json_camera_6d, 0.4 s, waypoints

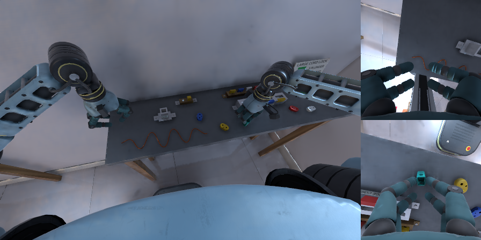R 287 -14 567, 0 53 85, -90 37 -23, 15, tips 19 -15 131, 19 16 131, -19 16 131, -19 -16 131. L -226 3 450, 0 53 85, 89 -38 24, 23, tips 19 20 109, 19 -20 109, -19 -20 109, -19 20 109. Base. Head -10 58. Camera 1358, 0 -53 -85
{"right": {"position": [0.287, -0.014, 0.567], "rotation": [0.435, 0.763, -0.478, -0.900, 0.368, -0.232], "gripper": 0.015, "thumb": [0.019, -0.015, 0.131], "index": [0.019, 0.016, 0.131], "middle": [-0.019, 0.016, 0.131], "ring": [-0.019, -0.016, 0.131]}, "left": {"position": [-0.226, 0.003, 0.450], "rotation": [-0.452, -0.758, 0.470, 0.892, -0.382, 0.240], "gripper": 0.023, "thumb": [0.019, 0.020, 0.109], "index": [0.019, -0.020, 0.109], "middle": [-0.019, -0.020, 0.109], "ring": [-0.019, 0.020, 0.109]}, "base": [0.000, 0.000, 0.000], "head": [-0.174, 1.012]}

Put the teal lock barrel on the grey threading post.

{"right": {"position": [0.287, -0.014, 0.567], "rotation": [0.435, 0.763, -0.477, -0.900, 0.369, -0.232], "gripper": 0.015, "thumb": [0.019, -0.015, 0.131], "index": [0.019, 0.016, 0.130], "middle": [-0.019, 0.008, 0.131], "ring": [-0.019, -0.008, 0.131]}, "left": {"position": [-0.226, 0.003, 0.450], "rotation": [-0.449, -0.760, 0.470, 0.894, -0.379, 0.240], "gripper": 0.023, "thumb": [0.019, 0.020, 0.109], "index": [0.019, -0.020, 0.109], "middle": [-0.019, -0.020, 0.109], "ring": [-0.019, 0.020, 0.109]}, "base": [0.000, 0.001, 0.000], "head": [-0.171, 1.011]}
